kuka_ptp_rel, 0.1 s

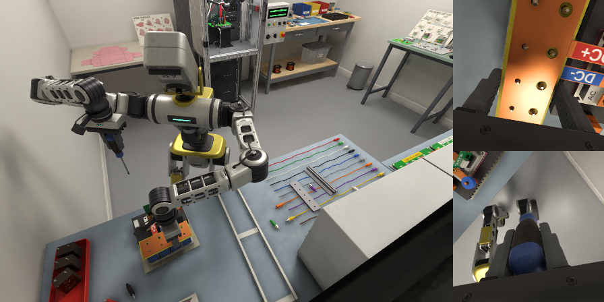R joints 132 51 -92 119 -51 103 -109, 299 -180 298, 0 0 -100, 3 -100 0, 29. L joints 95 19 -98 82 -84 84 10, 486 51 83, 0 -1 -100, -80 -60 0, 65. Torso joints 390. Base. Camera 795 281 807, -72 -10 -69, -15 99 0

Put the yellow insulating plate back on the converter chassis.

R: GRIP(0.4)
L: PTP_REL {A1 -0.12, A2 0.01, A3 -0.07, A4 0.02, A5 -0.10, A6 -0.12, A7 0.02}
L: GRIP(55.1)
